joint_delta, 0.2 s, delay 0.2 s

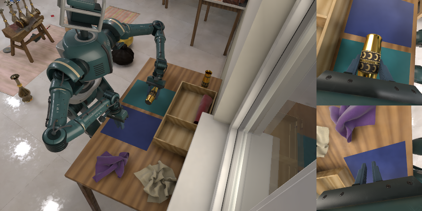R joints 78 63 -87 142 71 -88 -7, 319 -210 120, 17 -2 -99, -98 8 -17, 16. L joints 77 55 -97 119 90 -51 149, 371 108 70, -1 -50 -86, -100 1 0, 48. Torso joints 369. Base. Camera 711 -791 1102, -20 62 -76, 92 38 6

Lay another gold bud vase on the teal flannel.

R502498501505500496506500 L500506500506499500500495 B486509500
